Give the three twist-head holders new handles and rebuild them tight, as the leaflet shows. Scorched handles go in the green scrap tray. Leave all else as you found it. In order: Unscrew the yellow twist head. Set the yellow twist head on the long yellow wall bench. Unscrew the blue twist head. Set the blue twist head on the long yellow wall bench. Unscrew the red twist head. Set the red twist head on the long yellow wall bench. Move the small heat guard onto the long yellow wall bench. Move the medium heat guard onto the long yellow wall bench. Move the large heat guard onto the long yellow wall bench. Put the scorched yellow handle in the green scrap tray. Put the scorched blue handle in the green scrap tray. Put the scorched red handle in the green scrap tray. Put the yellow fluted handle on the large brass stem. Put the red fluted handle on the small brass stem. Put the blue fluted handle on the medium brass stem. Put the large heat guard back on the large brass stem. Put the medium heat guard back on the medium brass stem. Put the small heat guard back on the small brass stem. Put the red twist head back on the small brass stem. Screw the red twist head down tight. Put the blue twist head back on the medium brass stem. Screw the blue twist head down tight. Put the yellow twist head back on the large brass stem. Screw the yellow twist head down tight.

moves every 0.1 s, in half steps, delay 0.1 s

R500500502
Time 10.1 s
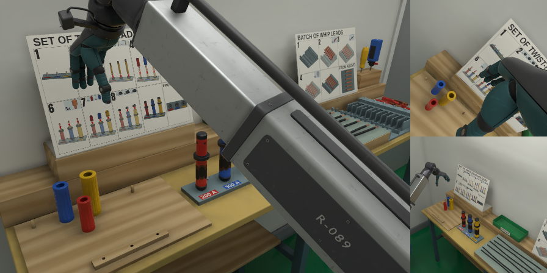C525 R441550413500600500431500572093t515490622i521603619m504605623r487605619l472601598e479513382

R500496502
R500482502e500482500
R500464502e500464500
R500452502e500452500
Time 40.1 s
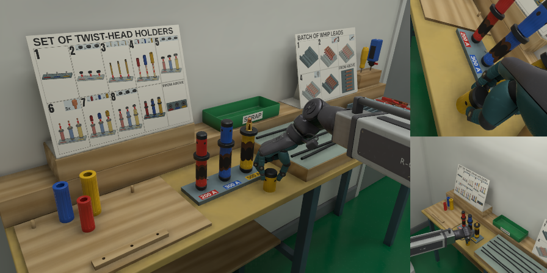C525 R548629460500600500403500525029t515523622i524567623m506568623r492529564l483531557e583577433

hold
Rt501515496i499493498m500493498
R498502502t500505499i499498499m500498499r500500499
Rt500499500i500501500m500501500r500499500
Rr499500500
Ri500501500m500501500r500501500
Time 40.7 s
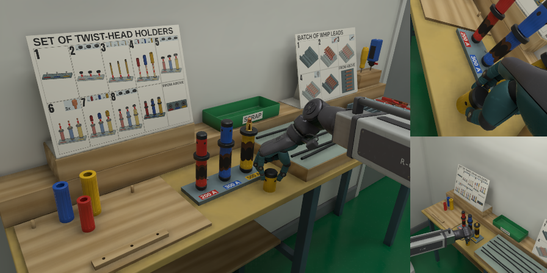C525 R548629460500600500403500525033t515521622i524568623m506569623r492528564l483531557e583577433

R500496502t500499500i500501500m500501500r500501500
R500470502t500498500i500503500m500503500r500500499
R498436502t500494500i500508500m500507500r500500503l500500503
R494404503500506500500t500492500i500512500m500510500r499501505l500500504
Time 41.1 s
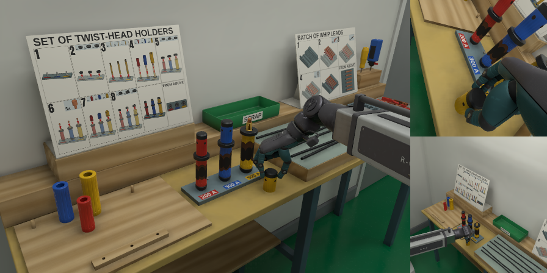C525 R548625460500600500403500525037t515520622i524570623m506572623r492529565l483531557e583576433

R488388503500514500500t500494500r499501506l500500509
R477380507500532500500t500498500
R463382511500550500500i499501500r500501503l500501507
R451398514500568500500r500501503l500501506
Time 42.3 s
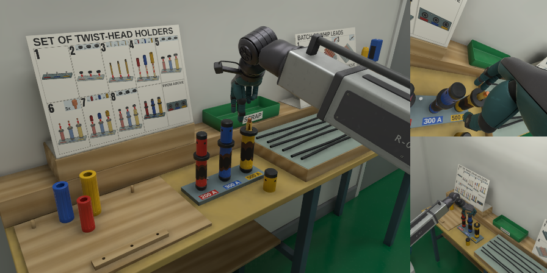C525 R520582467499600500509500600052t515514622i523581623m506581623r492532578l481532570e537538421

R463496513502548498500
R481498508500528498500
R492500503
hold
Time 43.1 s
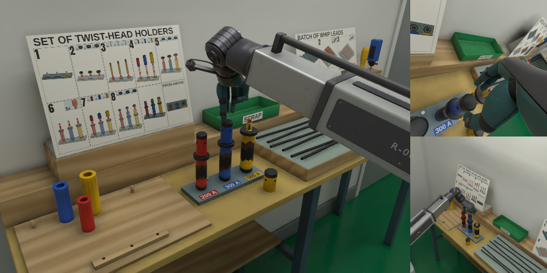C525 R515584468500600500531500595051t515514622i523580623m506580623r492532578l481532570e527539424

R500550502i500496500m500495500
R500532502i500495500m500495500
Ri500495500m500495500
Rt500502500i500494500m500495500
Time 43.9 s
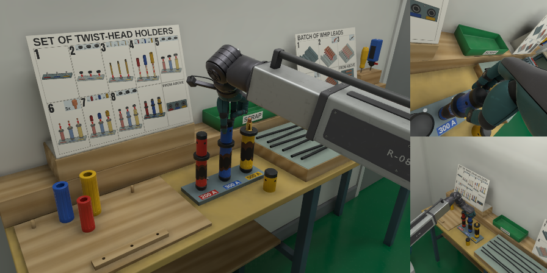C525 R515593468500600500531500595030t515522622i523568623m506567623r492532578l481532570e527547423

Rt501507498i500496499m500497499
Rt502521493i499489497m500491496r500499497l501500497
Rt504534486i498483495m500484493r500499496l502499496
Rt504536484i497480494m499483492r500499496
Rt504537484i496479494m499481492r500499496l502500496
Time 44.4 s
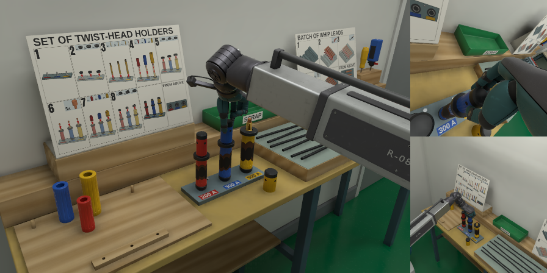C525 R515593468500600500531500595026t515525622i524565623m506565623r492531575l482532568e527547423

Rr500499496l502500496
Rr500499496l501499496
Rt504533485i498481494m500483492r500499496l501499496
Rt503527490i499485496m500487494r500499496l500499496
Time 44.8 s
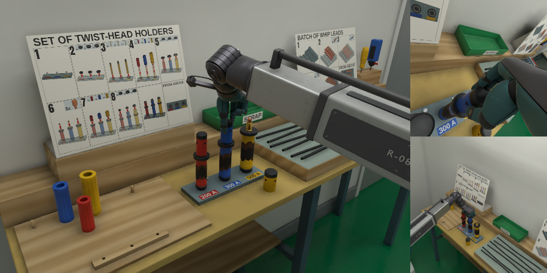C525 R515593468500600500531500595025t515525622i523565623m505565623r492530571l483531562e527547423

Rr500499496
Rr500499496l500500498
R500500502500484500500r500500496l501501498
R500500502500458500500
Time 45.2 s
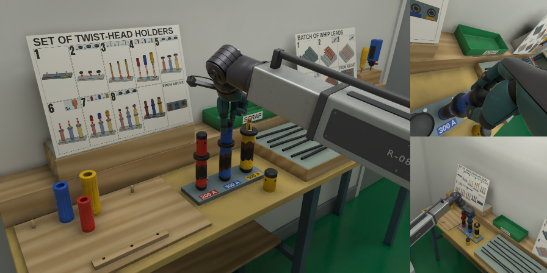C525 R515593468500600500527500596025t516524622i524565623m506565623r492528566l483530558e528547423

R500500500500434502500t502529489i497484496m500486494r500500497
R498500500500416502500t501532487i497482495m500486494
R496500500500408500500t498534485i497478493m500484493
R496498500500404500500t495535484i497477493
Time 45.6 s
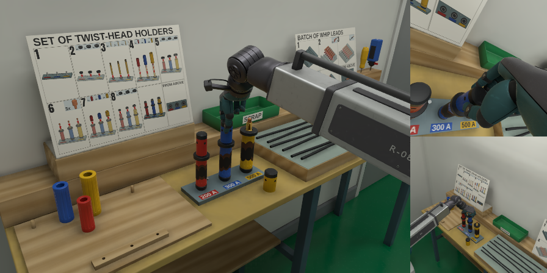C525 R515593468500600500480500598023t523526622i524566623m505563622r492529565l483531556e538547423

R496498500500424502500t493534484
R498498500500462502500m500484492
hold
hold
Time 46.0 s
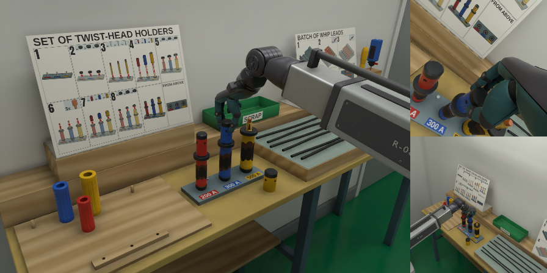C525 R515593468500600500441500581024t514526622i525564623m505565623r492529564l483531556e548547428

Rt503535484i495481494m501481491
hold
Rt502528489i497485496m500485494
R502500500t500510497i500494499m499495498r500500499
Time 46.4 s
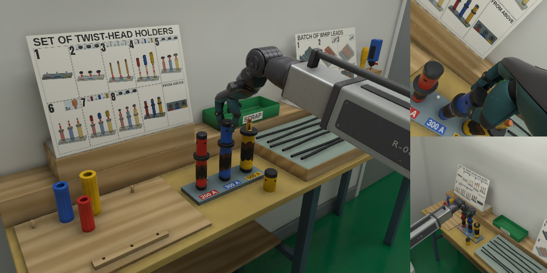C525 R515593468500600500441500581025t514525622i524565623m507565623r492529564l483531556e548547428

R505500495t500501500i501500500m498500500r500500501
R509500491t500499500m499500500r499500500
R508500485i499499500m499499500r500500499
R497500476t500498500i499498499m500498499r500500499
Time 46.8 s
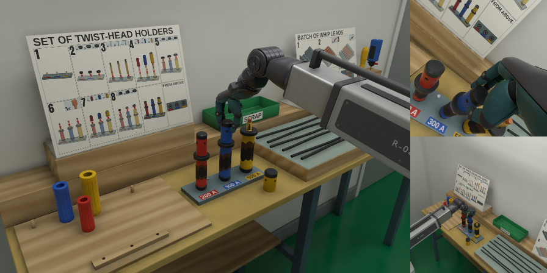C525 R515592467500600500441500581030t514525622i527570624m505570624r492529565l484531557e549547427

R482500472t500496500i499497499m500498498
R473502477t500495500i498502499m501498498r500500503l500499503
R471502494t501494500i499508499m502497497r499501506l499500505
R479500523t501497500i499507500m502498497l499501510
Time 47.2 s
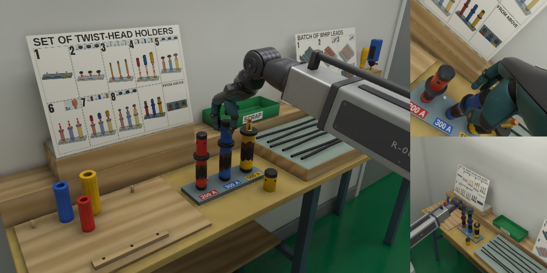C525 R512592463500600500442500581038t514521622i525571623m505576624r492528567l483530558e547547423

R489500544m501501499l499501507
R507500543r500501503l500500503
R522500530i499500500m500501501r500501503l500501502
R529500525t497503500r500501503l500502504
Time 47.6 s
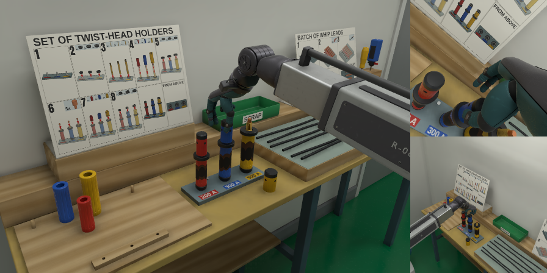C525 R511592470500600499441500581045t519515622i524576623m506576622r492530573l482531565e544547430

R533500522t494506500r500501503
R541502509t493509499r500501503
R545502490t494510498
R529500474t499504499
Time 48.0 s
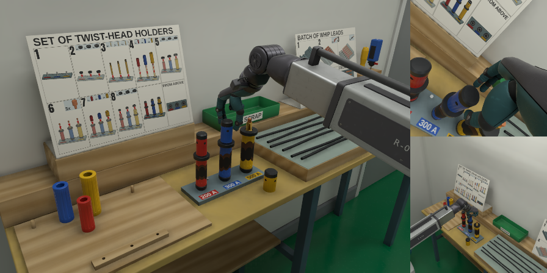C525 R518592472500600500442500581042t514519622i524576623m506576623r492531577l482533569e550547432

R506500469t501499500l500500502
R484500472
R470500473l500500501
R464500472500498500500t501499500i501493500
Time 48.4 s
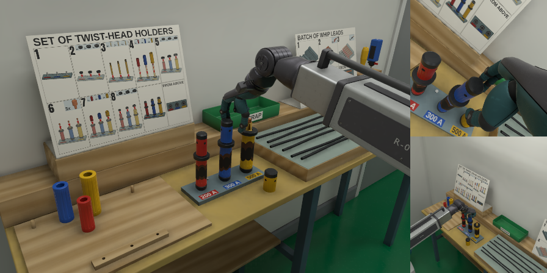C525 R519592467500600500442500581045t514520622i523583623m506576623r492532578l482533570e553547426

R466500472i501491500l501500501
R466502484i500492500m501494499
R466502500i500498500m501491499
R475500527i500501500m501493499
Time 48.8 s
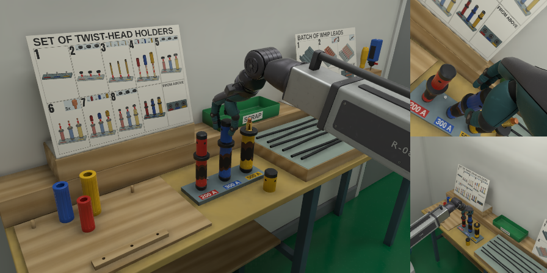C525 R512592462500600500441500581042t515519622i524574623m506578623r492532578l482533570e547547423

R490500548i500503500m500499500
R508500545i500502500m500501500
R524500529
R531500522m500501500
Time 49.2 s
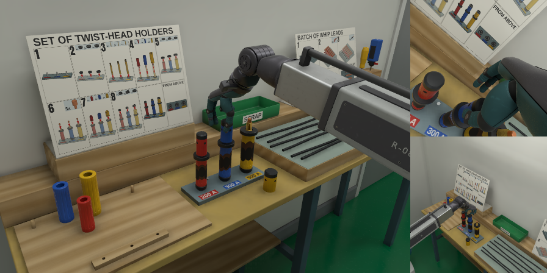C525 R511592470500600500441500581046t521515622i524576623m506575623r492532578l482533571e545547430

R533500524t493505500
R540500511t492508499
R543500491t493510499
R529500472t498504499
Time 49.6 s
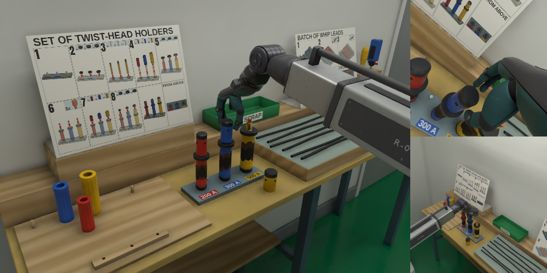C525 R520592471499600500441499581041t513520622i524576623m506576623r492532578l482533571e553547431

R506500467t501500500
R484500472t502498500
R471502475
R467502474t501499500i501492500
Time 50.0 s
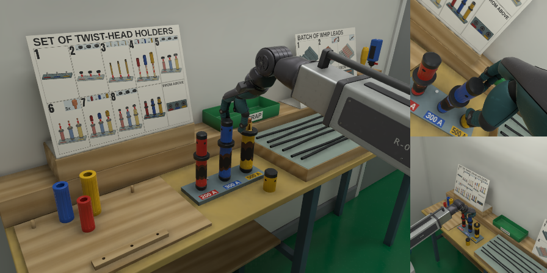C525 R518592466499600500442499581045t514520622i524583623m506577623r492532578l482533571e552547425

R466500472i500491500
R466500482i500492500
R466500500i500498500m501492499
R477500529i500502500m500493499
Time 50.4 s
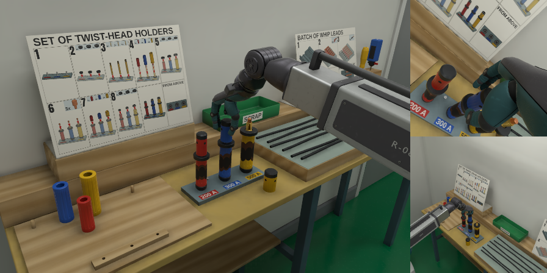C525 R511592463500600500441500581041t515519622i524573623m506577623r492532578l482533571e546547423

R490502548m500499500
R507502543
R522500530
R529498525
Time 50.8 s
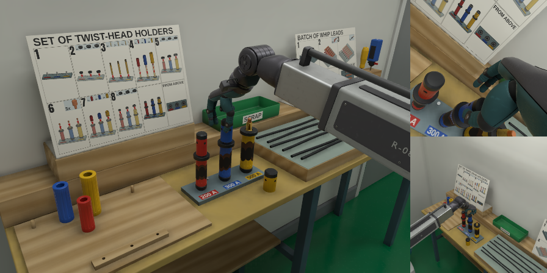C525 R511592469500600500441500581044t520516622i524576623m506575623r492532578l482533571e544547429

R533500524t494505500
R541500509t492508499
R545500492t494510499
R531500488t498504499
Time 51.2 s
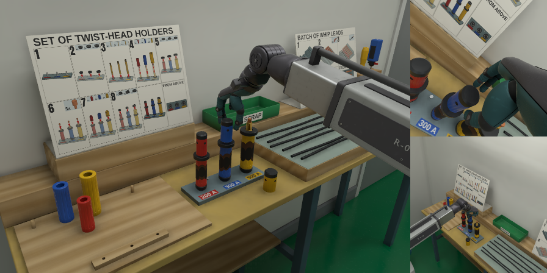C525 R518592472499600500441500581042t514519622i524576623m506576623r492532578l482533571e550547432

R511500495t501500500
Rt502498500
hold
R498502498
R496502486
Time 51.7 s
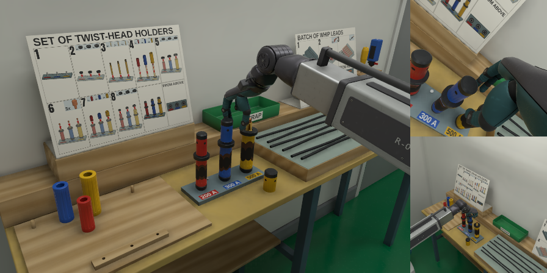C525 R521592471499600500441499581041t514519622i524576623m506576623r492532578l482533571e554547430

R493500475
R482500472
R470500473498500498500
R467500474i501492500
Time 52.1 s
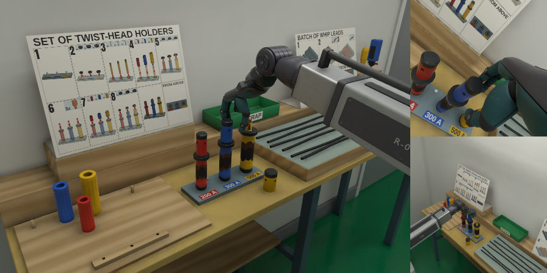C525 R519592466500600500442500581045t515519622i523583623m506576623r492532578l482533571e551547425

R467500474i500491500
R468502484i500493500m501494499
R468502500i500499500m501492499
R477500527i500502500m500494499
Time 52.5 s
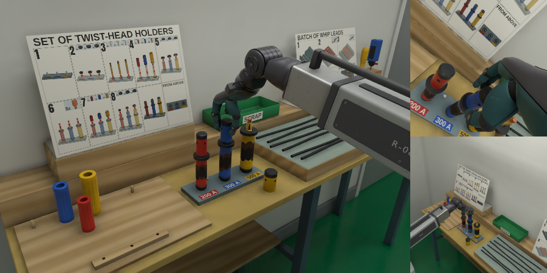C525 R512592462500600500441500581042t515519622i524573623m507578623r492532578l482533571e545547423

R490500548m500499500
R507500543m500501500
R522500530
R529500525
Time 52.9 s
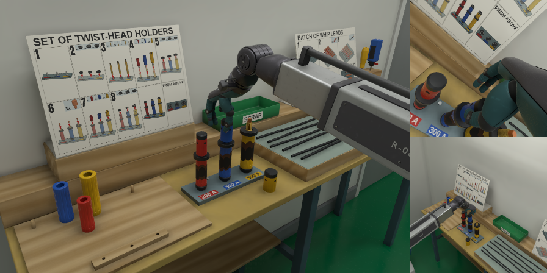C525 R510592469500600499441501581043t517517622i524576623m507575623r492532578l482533571e544546430

R533500524t494504500
R541500509t493508499
R545500490t494510499
R529500474t498504499
